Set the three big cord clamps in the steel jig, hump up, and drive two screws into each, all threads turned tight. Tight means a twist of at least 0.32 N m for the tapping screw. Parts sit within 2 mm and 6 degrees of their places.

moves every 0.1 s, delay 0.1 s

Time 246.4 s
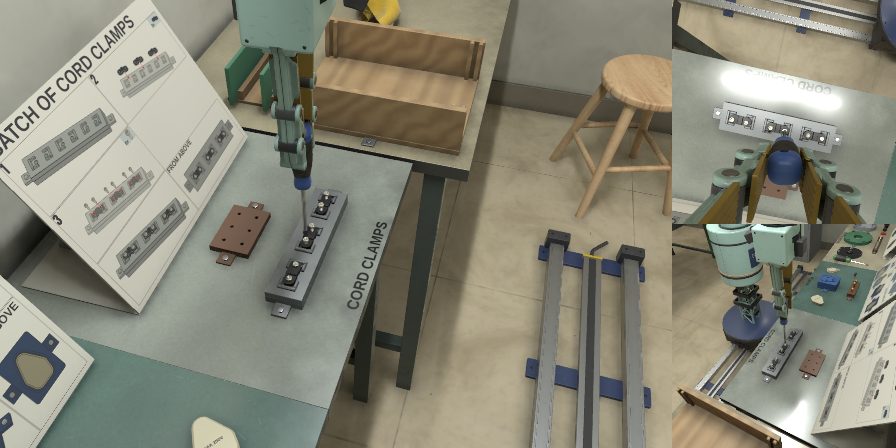C546 R485626411500600500493500400032e531471329

R500500498500461500500
R500500499500461500500
R500500499500461500500
R501499499500461500500
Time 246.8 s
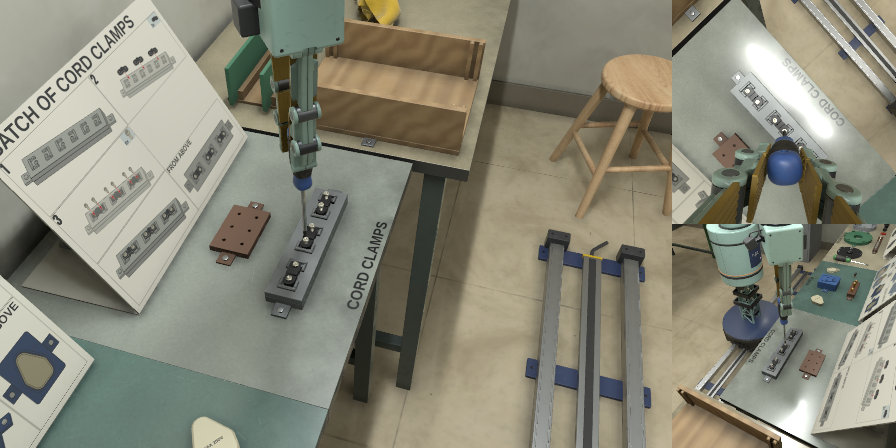C546 R485626411500600500552500414032e531470328

R501499499500461500500
R501499499500461499500
R502500499500461499500
R502500499500461500500
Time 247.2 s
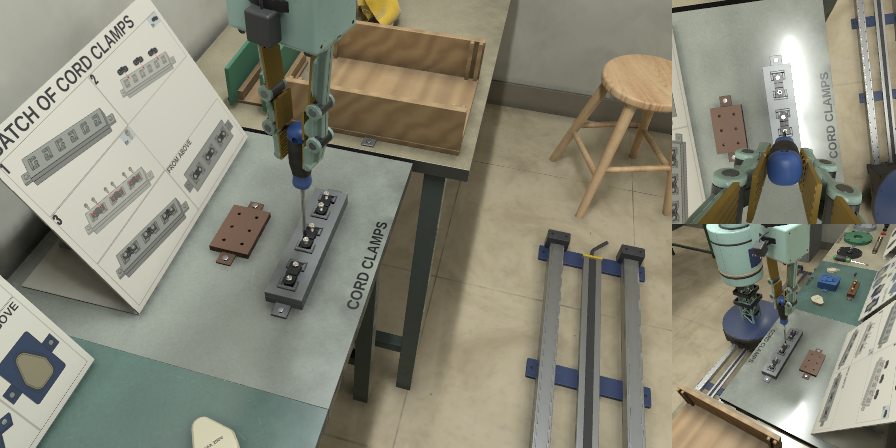C546 R486626410500600500588500452032e531470328

R502500500500461500500
R501500500500461500500
R501500500500461500500
R502500500500461500500
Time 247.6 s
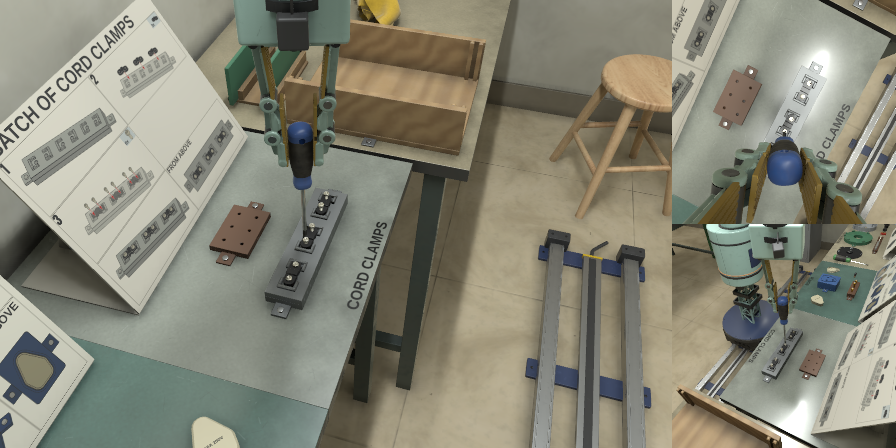C546 R486626410500600500598500518032e532470328

R502500501500461500500
R502500501500461499500
R501499501500461499500
R501499501500461500500
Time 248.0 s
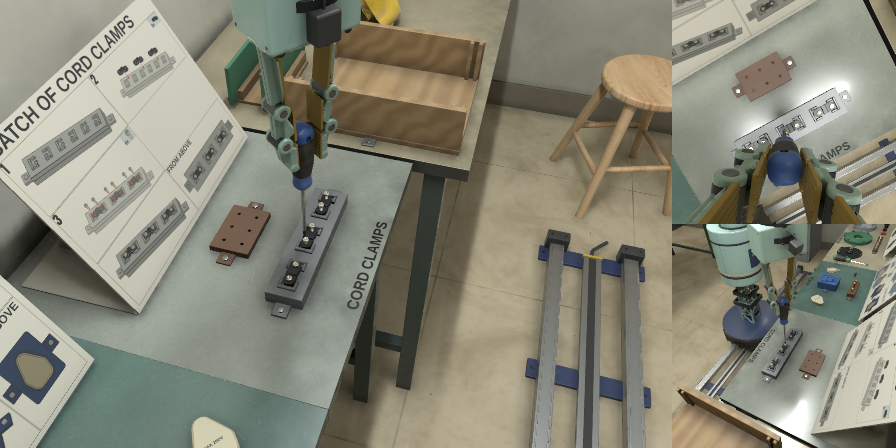C546 R487626410500600500576500565032e532470328

R501500502500461500500
R501500502500461500500
R500500502500461500500
R500499502500461500500
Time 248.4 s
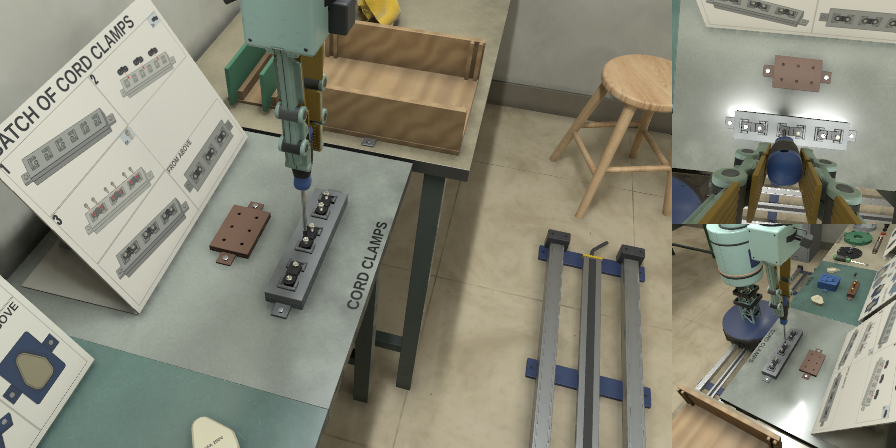C546 R487626411500600500518500598032e532470329

R500500502500461500500
R500501501500461500500
R500502501500462500500
R499502501501462500500
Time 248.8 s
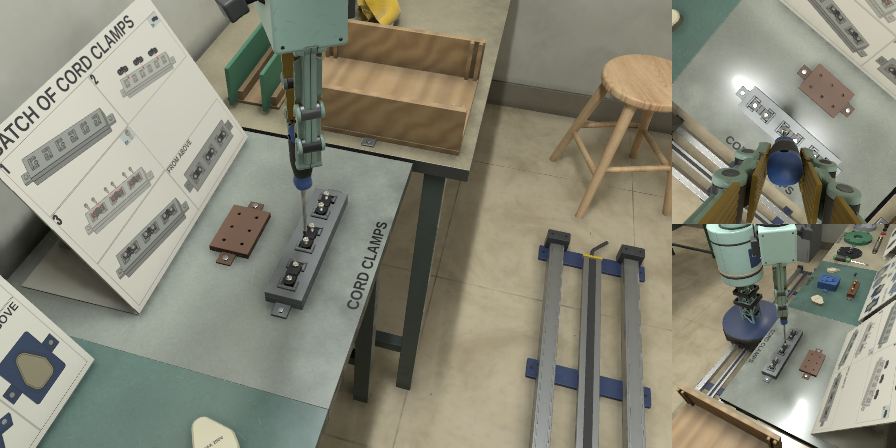C546 R487626412500600500465500594032e532471329

R499501502500461500500
R499501501500463500500
R499505501500479500500
R500507500500498501500
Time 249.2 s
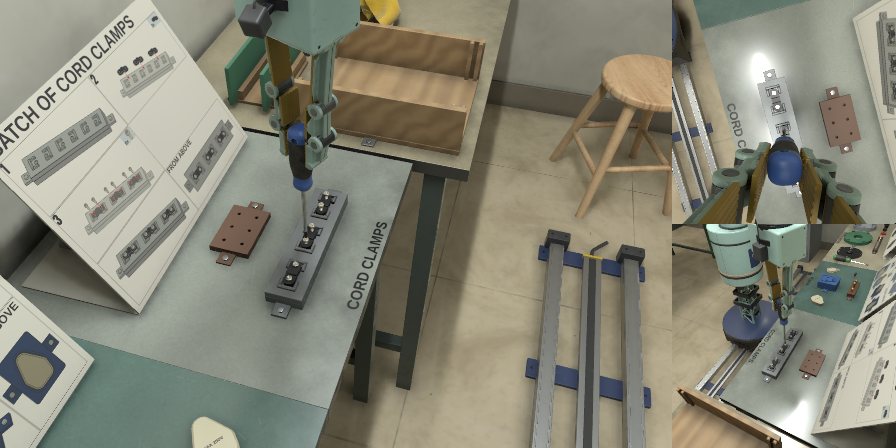C546 R487627412500600500417500556032e532472330

R501506499500518500500
R501505499500533500500
R501505498500539500500
R501505498500541500500
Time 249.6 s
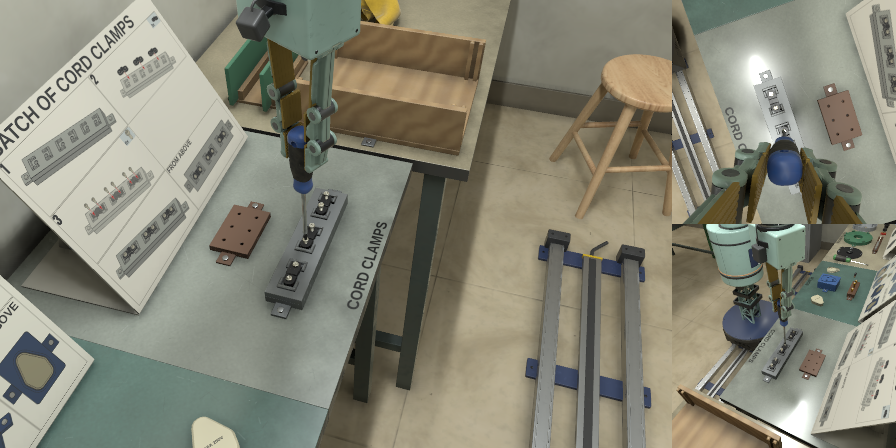C546 R487628412500600500439500579032e532471330

R501505498500541500500
R500505498500541500500
R500505498500542500500
R500505498500542501500
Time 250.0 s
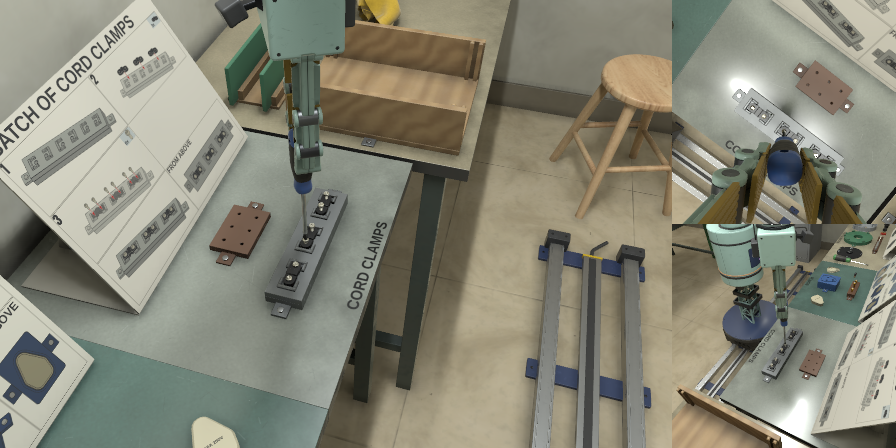C546 R487628411500600501495499600032e532471329

R500505499500541501500
R500505499500541500500
R499505498500541500500
R499505498500541500500
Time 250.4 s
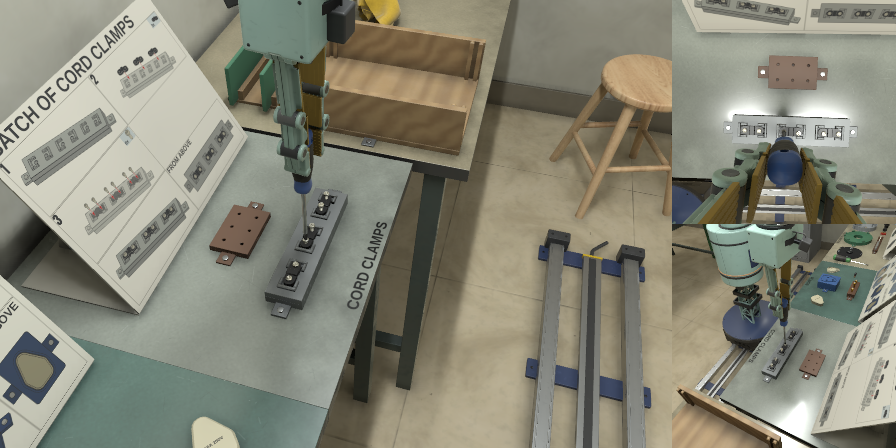C546 R487628411500600500546500589032e532471329

R499505499500541501500
R499505499500542500500
R498505499500542500500
R498505499500541500500
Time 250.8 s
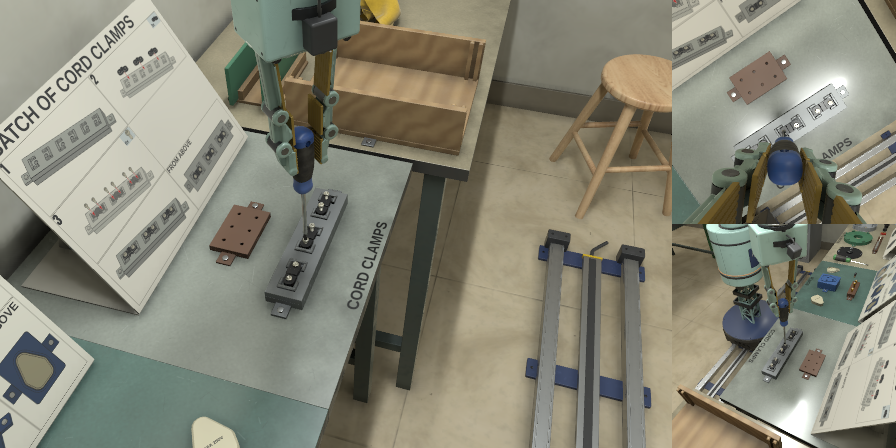C546 R487628410500600501589499546032e531471329

R499505500500541501500
R499505500500541501500
R498505500500541501500
R498505500500542501500
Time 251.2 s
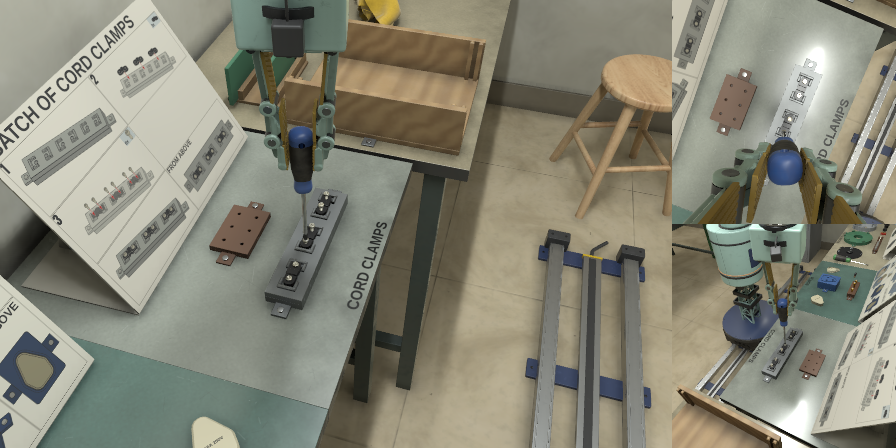C546 R486628410501600500598500480032e531471329

R498505500500542501500
R498505501500541501500
R498505501500541501500
R499505501500541501500
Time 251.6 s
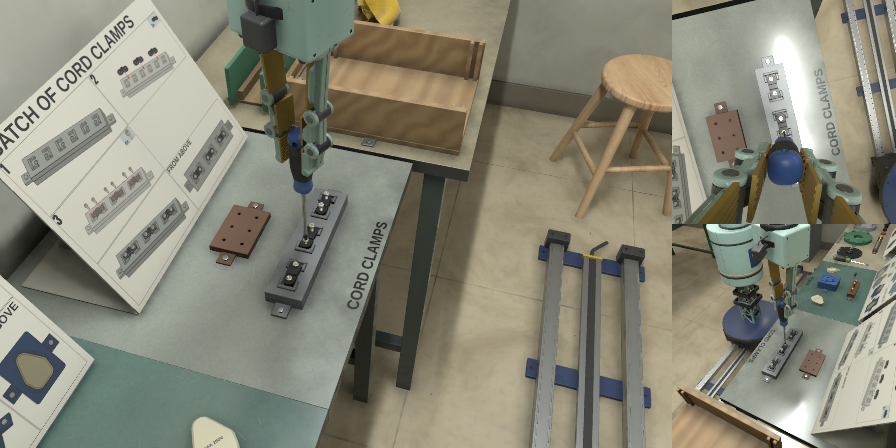C546 R485628411501600500568499427032e530472329

R499505501501541501500
R499505501501541501500
R499505501501541501500
R500505502501542501500
